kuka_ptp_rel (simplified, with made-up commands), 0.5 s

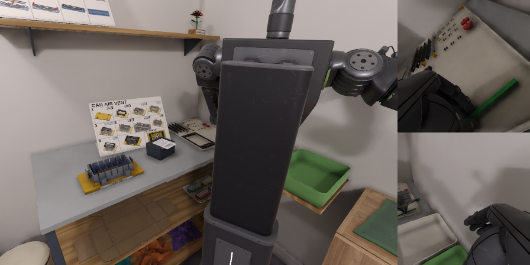R joints -40 67 65 141 106 -72 35, 324 -269 438, -11 51 -85, 98 18 -2, 81, tips 13 -10 103, 18 89 104, 3 90 105, -11 90 102, -24 88 86. L joints 30 0 -6 49 -35 -75 89, 569 274 16, 0 0 -100, -26 -97 0, 5, tips 13 -30 104, 20 -48 106, 6 -48 105, -8 -34 56, -18 -33 51. Torso joints 866. Base. Camera -609 -69 578, 84 38 -40, 43 -90 4

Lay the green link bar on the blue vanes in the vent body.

L: PTP_REL {A1 -0.03, A2 0.00, A3 0.00, A4 0.06, A5 0.01, A6 -0.02, A7 -0.02}
L: GRIP(0.0)
L: SET_thumb({thumb_x 1.0, thumb_y -5.4, thumb_z -2.4})
L: SET_index({index_x -0.4, index_y 2.8, index_z -1.3})
L: SET_middle({middle_x -0.8, middle_y 1.8, middle_z -1.3})
L: SET_ring({ring_x 0.0, ring_y 0.1, ring_z -1.4})
L: SET_little({little_x 0.9, little_y 0.0, little_z -2.1})
